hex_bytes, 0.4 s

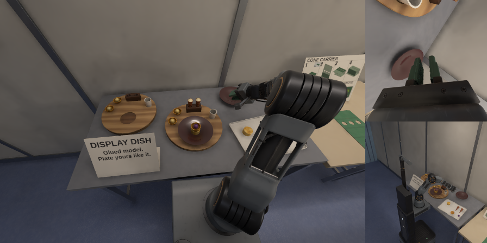R 277 493 567, -46 66 60, -69 -69 23, 17. Base. Head -4 52. Camera 650, 0 79 62, 100 0 0

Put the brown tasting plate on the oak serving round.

6C55017FB688549CE7D20800800800800800
